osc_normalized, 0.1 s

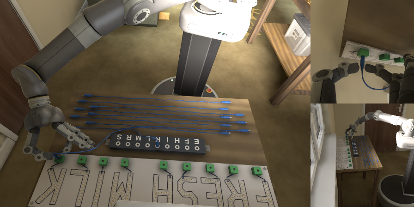R 818 -319 48, 62 49 -61, -64 77 -2, 12, tips 0 -19 157, 30 114 165, 0 16 159, -30 115 165. Base. Camera 892 53 645, -54 -19 -82, -35 94 2

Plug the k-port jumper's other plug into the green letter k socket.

[-0.031, -0.023, 0.032, 0.000, 0.000, 0.000, 0.66, 0.000, 0.008, 0.000, 0.000, 0.006, -0.010, 0.000, -0.010, -0.002, 0.000, 0.000, 0.000, 0.000, 0.000, 0.000]
